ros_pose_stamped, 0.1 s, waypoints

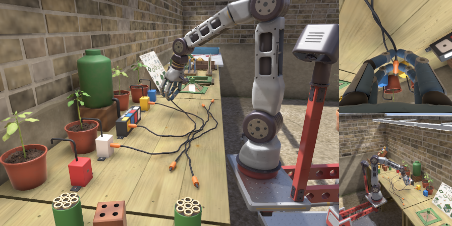R 685 -277 98, 27 -20 -94, 77 64 8, 0, tips 19 -7 147, 18 10 148, -18 12 146, -18 -12 146. Base. Camera 686 881 409, 0 -95 -33, -100 1 -1
pose: {position: {x: 0.6850, y: -0.2771, z: 0.0980}, orientation: {x: 0.424, y: 0.889, z: -0.035, w: 0.167}}
gripper: {position: 0.0003}
thumb: {thumb_x: 0.0186, thumb_y: -0.0065, thumb_z: 0.1471}
index: {index_x: 0.0184, index_y: 0.0098, index_z: 0.1478}
middle: {middle_x: -0.0184, middle_y: 0.0123, middle_z: 0.1461}
ring: {ring_x: -0.0184, ring_y: -0.0117, ring_z: 0.1459}
base: {forward: 0.0000, left: 0.0000, turn_left: 0.000}

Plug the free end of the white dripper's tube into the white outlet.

pose: {position: {x: 0.6911, y: -0.2599, z: 0.0977}, orientation: {x: 0.380, y: 0.910, z: -0.032, w: 0.165}}
gripper: {position: 0.0000}
thumb: {thumb_x: 0.0184, thumb_y: 0.0253, thumb_z: 0.1267}
index: {index_x: 0.0184, index_y: -0.0345, index_z: 0.1157}
middle: {middle_x: -0.0184, middle_y: -0.0285, middle_z: 0.1194}
ring: {ring_x: -0.0184, ring_y: 0.0274, ring_z: 0.1195}
base: {forward: -0.0001, left: -0.0004, turn_left: 0.000}
